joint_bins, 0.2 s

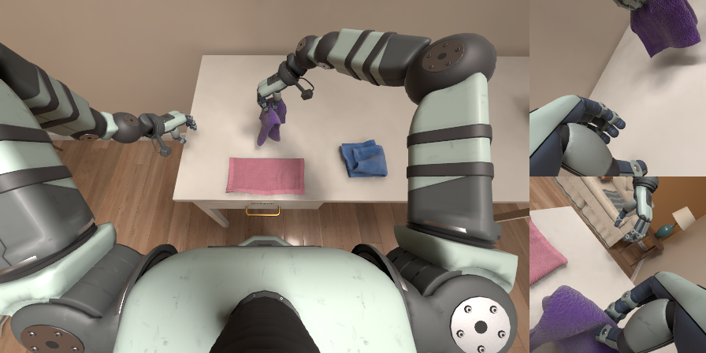R joints 113 11 42 68 6 -47 -87, 569 -9 969, 0 3 -100, -1 100 3, 6, tips 13 23 105, 18 41 105, 7 42 105, -11 39 103. L joints 136 16 -21 118 -41 12 -53, 497 252 931, 14 -8 -99, -86 49 -16, 41, tips 12 -13 105, 17 -66 105, 3 -66 105, -11 -66 103. Torso joints 737. Base. Head 0 66. Camera 115 2 1447, 40 0 -91, 0 -100 0

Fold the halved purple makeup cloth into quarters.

122 140 127 133 119 130 121 0 128 128 128 128 128 128 128 128 128 128 128 128 128 128 128 128 128 128 128 128 128 128 128 128 128 128 128 128 128 128 128 128 128 128 128 128 128 128
